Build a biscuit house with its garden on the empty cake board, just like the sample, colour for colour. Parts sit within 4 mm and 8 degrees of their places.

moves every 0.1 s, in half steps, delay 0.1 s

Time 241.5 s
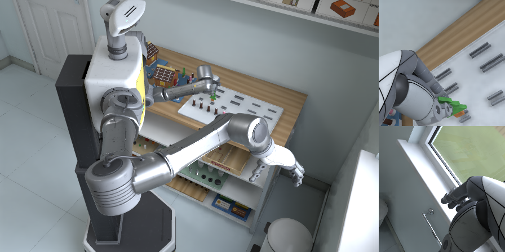C544 R569693403500600500600500503104t509490633i525612635m507613635r489613631e465650361 L546795632502600504454505412000t517461634i518443636m507452568r489455561e451776597

L458468534e474492525
L440458550499498499500e459490533
L430452560e454488535
L424452563e451486535
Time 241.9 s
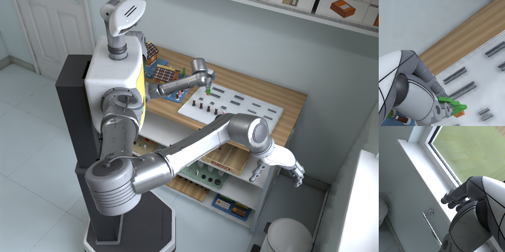C544 R569693403500600500600500503104t509490633i525612635m507613635r489613631e465650361 L536788640503600504454505411000t517461634i518443636m507451568r489453560e445775602

L426452564503498500500e449482537
L426452564
L426452561
L426452561
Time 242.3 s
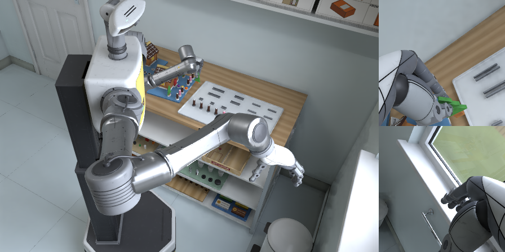C544 R569693403500600500600500503104t509490633i525612635m507613635r489613631e465650361 L520777654503600505455506411000t517461634i518443636m507451568r489453560e433771609

L424452563500498500500
L424452563
L426454564
L424464565503498500500
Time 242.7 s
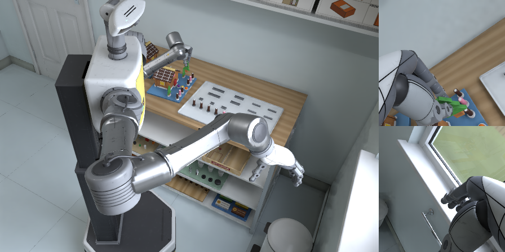C544 R569693404500600500600500503104t509490633i525612635m507613635r489613631e465650361 L504767667503600505456506411000t517461634i518443636m507451568r489453560e423765616

L420476567e439470514
L416494568501498499500e435472504
L416508568
L419518568501498499500
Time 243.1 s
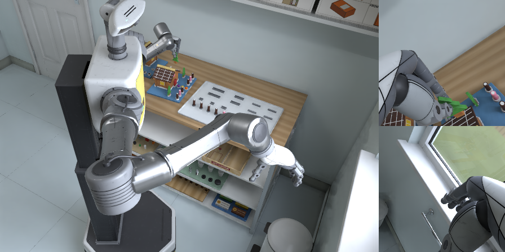C544 R569693404500600500600500503104t509490633i525612635m507613635r489613631e465650361 L487763682504600505456507410000t517461634i518443636m507451568r489453560e410759619

L420524567503498500500
L419528565503496500500
L419532565
L420534567
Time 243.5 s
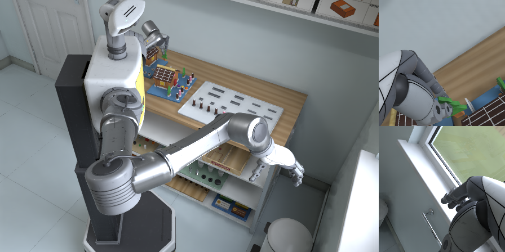C544 R569693404500600500600500503104t509490633i525612635m507613635r489613631e465650361 L470769697504600506458507410000t517461634i518443636m507451568r489453560e399755616

L423538564
L432552556501498499500
L445566543
L467572526503498500500
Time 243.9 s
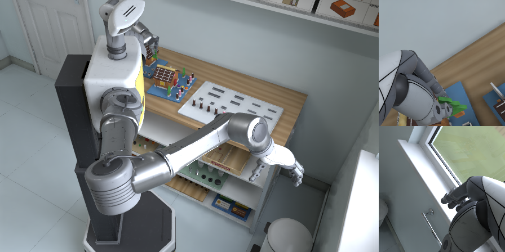C544 R569693404500600500600500503104t509490633i525612635m507613635r489613631e465650361 L454779710504600506458507409000t517461634i518443636m507451568r489453560e393752615

L487572509
L499556499
L500534497
L500516497
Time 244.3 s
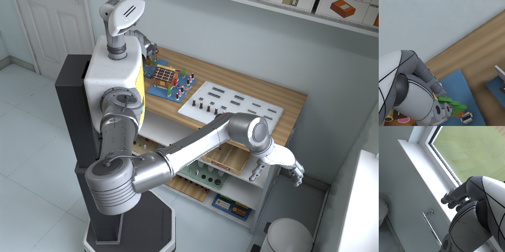C544 R569693404500600500600500503104t509490633i525612635m507613635r489613631e465650361 L452792712504600507459508409000t517461634i518443636m507451568r489453560e394755612

hold
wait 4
L500498500
hold
hold
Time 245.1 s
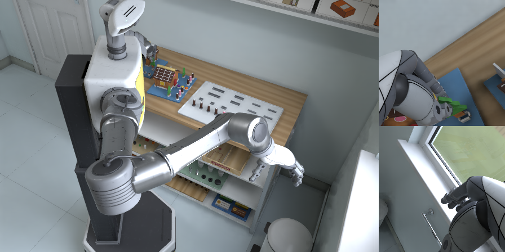C544 R569693404500600500600500503104t509490633i525612635m507613635r489613631e465650361 L452793712504600507459508409000t517461634i518443636m507451568r489453560e395756611

hold
L499508499503500497500
L497516497504500496500
L496516498
L497514500
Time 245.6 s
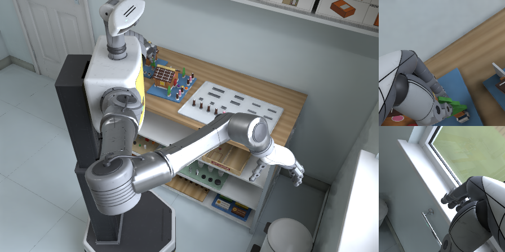C544 R569693404500600500600500503104t509490633i525612635m507613635r489613631e465650361 L452795712506599509459510409000t517461634i518443636m507451568r489453560e395757609

L499514501
L499510499
L499504499
hold
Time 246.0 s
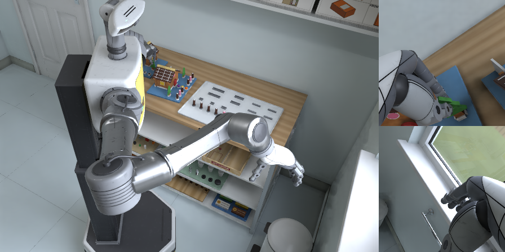C544 R569693404500600500600500503104t509490633i525612635m507613635r489613631e465650361 L452798712506599509459510409000t517461634i518443636m507451568r489453560e396758608

hold
L499504501t502491498i501509497
L499508501t501497499i500503499
Lt500501500i500499500
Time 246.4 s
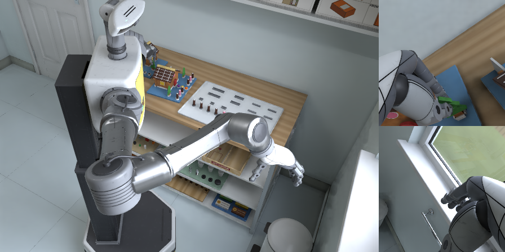C544 R569693404500600500600500503104t509490633i525612635m507613635r489613631e465650361 L452798712506599509459511409000t517461634i518443636m507451568r489453560e396758608

hold
Lt500501500
Lt500501500i500499500
Lt500503500i500497500
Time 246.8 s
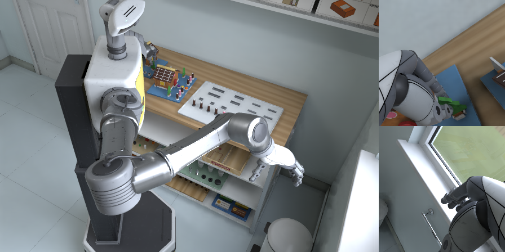C544 R569693404500600500600500503104t509490633i525612635m507613635r489613631e465650361 L452799712506599509459511409000t516463634i518441636m507451568r489453560e396758608

Lt499506500i499491499m500501503r500501503
Lt500501500i499496500m500501505r500503506
Lt500503500i499495500m500503506r500503507
Lt499505500i499495500m500501507r500502507
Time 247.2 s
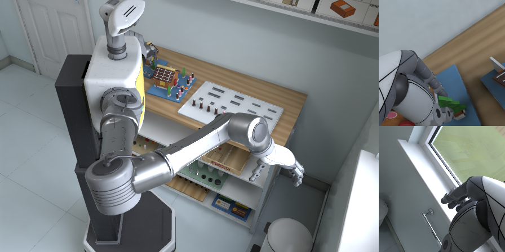C544 R569693404500600500600500503104t509490633i525612635m507613635r489613631e465650361 L452799712506599509459511409006t516467634i517435636m507453572r489455565e396758608

Lt499509500i499492499
Li499492500m500499504r500500503
hold
Lt500501500m500500502
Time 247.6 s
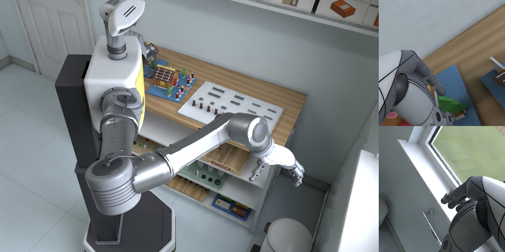C544 R569693404500600500600500503104t509490633i525612635m507613635r489613631e465650361 L452799712506599509459511409018t514475634i516427636m507453578r489457571e396758608

Lt500498500
L499496499
L499478499
L499454499
L503426494500502500500
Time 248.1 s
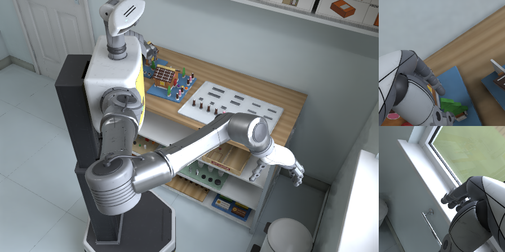C544 R569693404500600500600500503104t509490633i525612635m507613635r489613631e465650361 L452796712506599509459511409017t515473634i516425636m507453580r489456571e396758608

L510410482500508500500
L531418460500520500500
L547438436499530501500
L558454424499536501500
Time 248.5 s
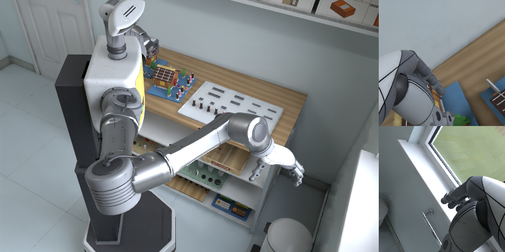C544 R569693404500600500600500503104t509490633i525612635m507613635r489613631e465650361 L457779705506599509450511414017t515473634i516425636m507453580r489456571e390752611

L561468421497538500500
L561484421497540500500
L562494420497540500500
L562498420496540501500
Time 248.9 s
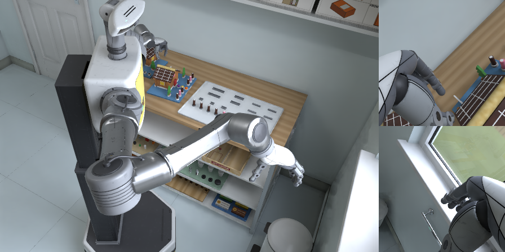C544 R569693404500600500600500503104t509490633i525612635m507613635r489613631e465650361 L470773688507599507428510431017t515473634i516425636m507453580r489456571e386748612

L562500420496540501500e502494511
L563500421497538500500
L563504421497538500500
L562512420497540500500
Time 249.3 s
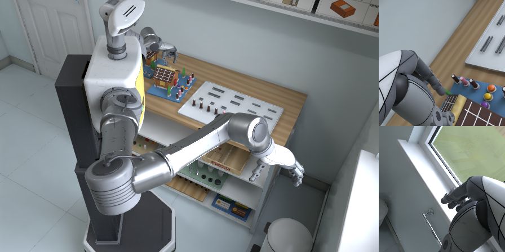C544 R569693404500600500600500503104t509490633i525612635m507613635r489613631e465650361 L484773671507600504412508454017t515473634i516425636m507453580r489456571e386747614

L562522420497540500500
L562534420497538500500
L561542421499538501500
L561546421500538500500
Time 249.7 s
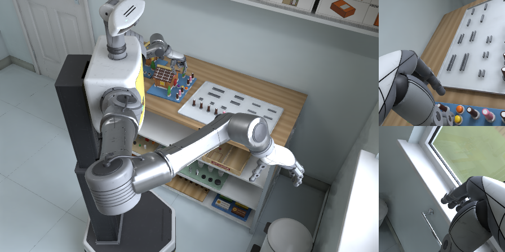C544 R569693404500600500600500503104t509490633i525612635m507613635r489613631e465650361 L498779654506600501402507481017t515473634i516425636m507453580r489456571e390748617

L561546421499538499500e542522513
L561546421497538500500e548524513
L559548423499538501500
L552548435500532500500
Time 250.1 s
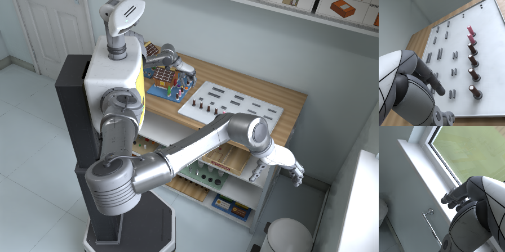C544 R569693403500600500600500503104t509490633i525612635m507613635r489613631e465650361 L511789637505600499401505509017t515473634i516425636m507453580r489456571e399752620

L538546450500524500500
L522536468499516499500
L509522486499508499500
L502510496
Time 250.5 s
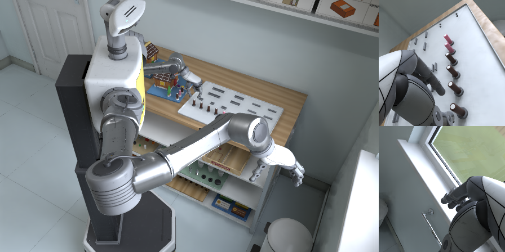C544 R569693404500600500600500503104t509490633i525612635m507613635r489613631e465650361 L519798627505600499403505525017t515473634i516425636m507453580r489456571e407756622

hold
hold
L499502501
L499516501
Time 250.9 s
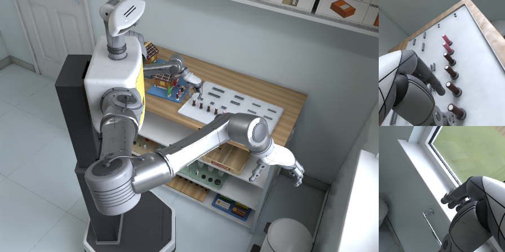C544 R569693404500600500600500503104t509490633i525612635m507613635r489613631e465650361 L519799627505600499403505525017t515473634i516425636m507453580r489456571e407756622

L500530500
L499532501
L499524501
hold
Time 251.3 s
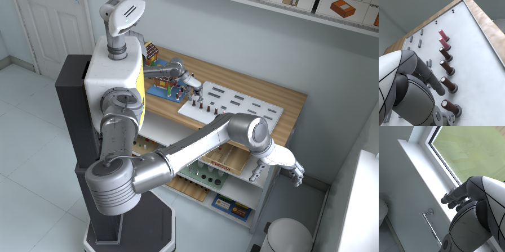C544 R569693404500600500600500503104t509490633i525612635m507613635r489613631e465650361 L519805627505600498403505525017t515473634i516425636m507453580r489456571e407757620

L497502500
hold
hold
Lt500498500i500503500
Lt501495500i500506500
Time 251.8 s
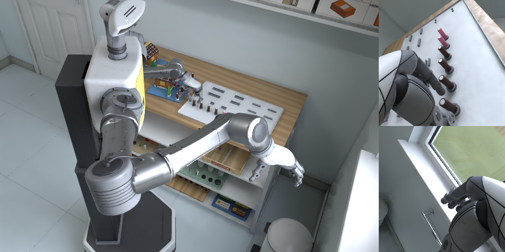C544 R569693403500600500600500503104t509490633i525612635m507613635r489613631e465650361 L519806627505600499403505525017t515473634i516425636m507453580r489456571e407757620

Li500506500
Lt501496500i501507500
Lt501496500i501507500
Lt501496500i501507500
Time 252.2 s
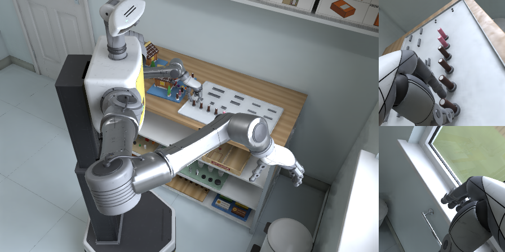C544 R569693404500600500600500503104t509490633i525612635m507613635r489613631e465650361 L519806627505600499403505525008t516468634i517433636m507453580r489456571e407757620

Lt500496500i500507499
Lt501496500i501507499
Lt500497499i500504499
Lt500492497i501508497m500500498r500500498
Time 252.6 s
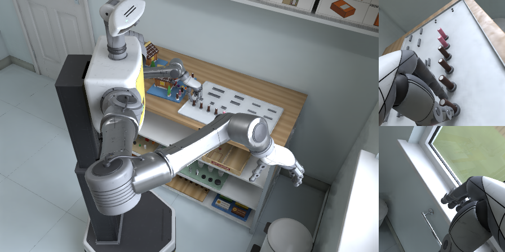C544 R569693403500600500600500503104t509490633i525612635m507613635r489613631e465650361 L519806627505600499403505525003t516465635i517439636m507453580r489456571e407757620

Lt501488496i502512495m500500496r500500497
Lt501488497i502511496r500500497
L499498501t501488496i502511496m500500497r500500497
L499488501t501488497m500500497r500500497
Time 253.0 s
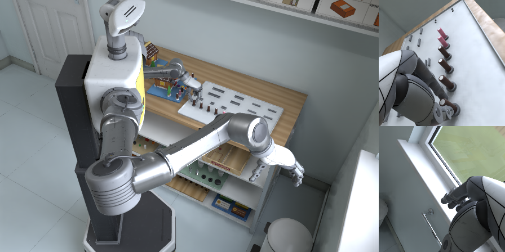C544 R569693404500600500600500503104t509490633i525612635m507613635r489613631e465650361 L519806627505600498403505525002t516465634i517440635m507453576r489456568e407757620

L499476501t501488496m500500497r500500497
L499468501t501489497m500500497r500499497e501498504
L499466501t501488497m500500497r500499497e501498504
L497478500t501489497m500500497r500499497e501496504
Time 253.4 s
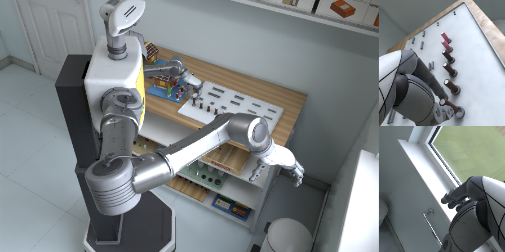C544 R569693404500600500600500503104t509490633i525612635m507613635r489613631e465650361 L519800627505600499403505525002t516464634i518440635m507453572r489456564e407757620

Lt501488496m500500497e500498503
Lt501488496m500499497r500499498
Lt501489497
L497496503500498500500t501489497m500499499r500498499
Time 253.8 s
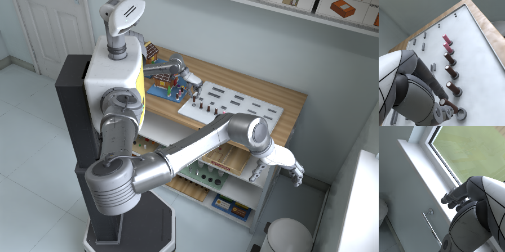C544 R569693404500600500600500503104t509490633i525612635m507613635r489613631e465650361 L519799627505600499403505525002t516464634i518439635m507452569r489455561e407756621

L481482515500494500500t501489497
L459466530500490500500t501488497
L441454545500488500500t501488497
L430448554500484500500t501488496
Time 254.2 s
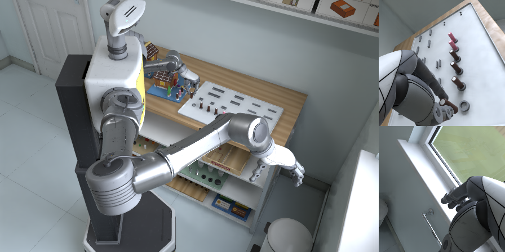C544 R569693404500600500600500503104t509490633i525612635m507613635r489613631e465650361 L513794632505600499402505520003t516464634i518440635m507452568r489453560e403754621

L424446560500482500500t501488496
L423450561500482500500t501489496
L423452561500480500500t501489497
L423454561500480500500t501489497e444456487
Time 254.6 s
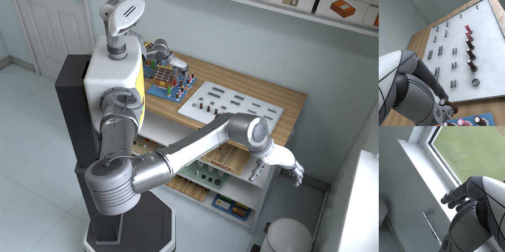C544 R569693404500600500600500503104t509490633i525612635m507613635r489613631e465650361 L497782645506600500400506506003t516464634i518440635m507452568r489453560e389743622

L422456563499480501500t501488497e447458484
L420460564499480501500t501488497
L417468567500480500500t501488497
L416474568500480500500t501488496e458468476
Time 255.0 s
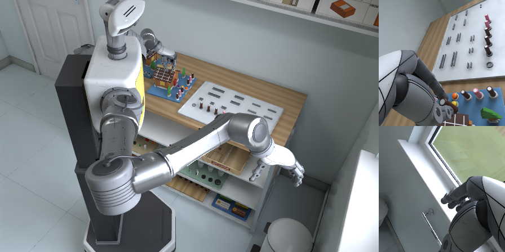C544 R569693404500600500600500503104t509490633i525612635m507613635r489613631e465650361 L480773658506600500401506491003t516464634i518439635m507452568r489453560e377734619

L416476568500480500500t501488496e476498465
L414480567501478501500t501489496e486508467
L414488567501478501500t501489497e495520469
L416498568501478501500t501488497e497516476
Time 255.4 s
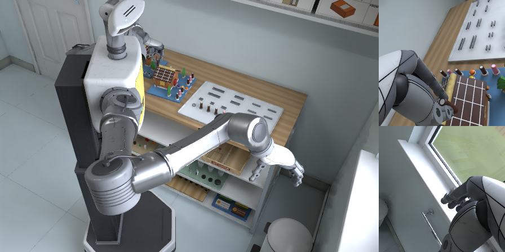C544 R569693404500600500600500503104t509490633i525612635m507613635r489613631e465650361 L462768673506600501403506476003t516464634i518439635m507452568r489453560e370731612

L416512568499480501500t501488497e493504484
L416524568500480503500t501488497
L417530567501478501500t501488496
L417530567501478501500t501488496
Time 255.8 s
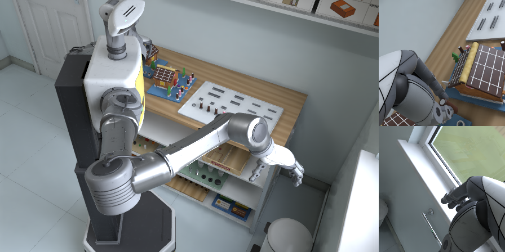C544 R569693404500600500600500503104t509490633i525612635m507613635r489613631e465650361 L444771688505600501408505461002t516464634i518439635m507452568r489453560e369732608

L417530567501480501500t501488496
L419530565501480501500t501489497
L419530565501478501500t501489497
L419532565501478501500t501489497
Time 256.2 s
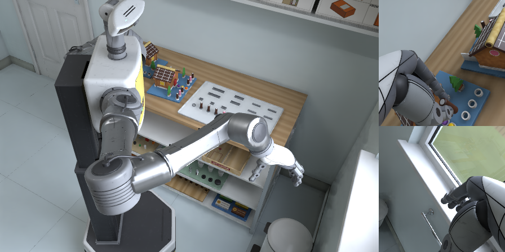C544 R569693404500600500600500503104t509490633i525612635m507613635r489613631e465650361 L425778702505600502415506447003t516464634i518439635m507452568r489453560e369732609

L417532567501480501500t501488497
L417530567501480501500t501488497
L421532565503480503500t501488496
L424536563503480503500t501488496
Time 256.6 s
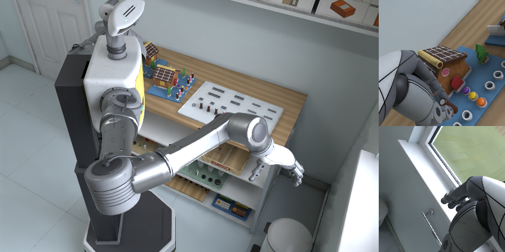C544 R569693404500600500600500503104t509490633i525612635m507613635r489613631e465650361 L407785716505600502425506435003t516464634i518439635m507452568r489453560e372731614

L443548548503484503500t501488496
L467556529501490501500t501489497
L487548512t501489497
L497530503t501489497
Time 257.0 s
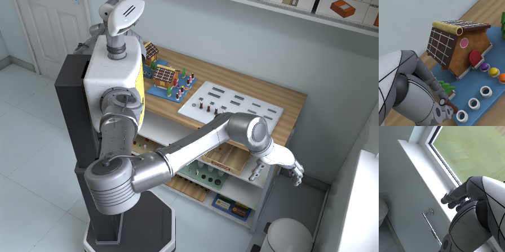C544 R569692404500600500600500503104t509490633i525612635m507613635r489613631e465650361 L397795725506600503431506427003t516464634i518439635m507452568r489453560e377732622

L500514500t501488497
Lt501488497
L501500499501500501500t501488496
Lt501488496
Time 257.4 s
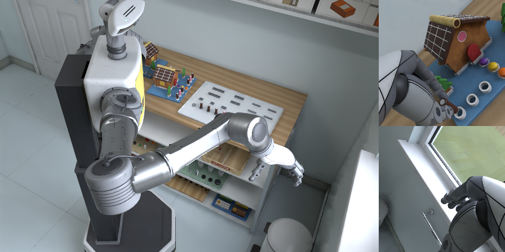C544 R569693404500600500600500503104t509490633i525612635m507613635r489613631e465650361 L396798725504600503431506428002t516464634i518439635m507452568r489453560e379733623

Lt501488496
L500500500t501489497
L500510500499500501500t501489497
L501520499497500503500t501488497
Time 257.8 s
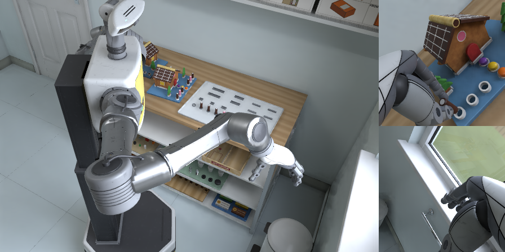C544 R569693404500600500600500503104t509490633i525612635m507613635r489613631e465650361 L397798725504600504431505427002t516464634i518439635m507452568r489453560e379733622

L501520499t501488497
L500516500t501488496
Lt501488496
Lt501488496
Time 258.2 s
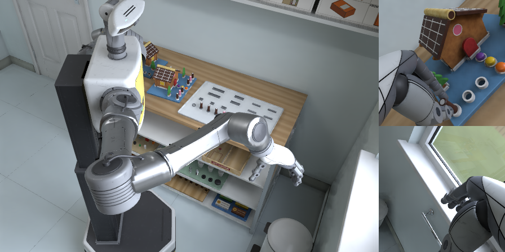C544 R569692404500600500600500503104t509490633i525612635m507613635r489613631e465650361 L397803725503600502431504427002t516464634i518439635m507452568r489453560e381734623

Lt501488497
Lt501488497
L499500499t500491498i501508498
L499504499t500497499i500503499
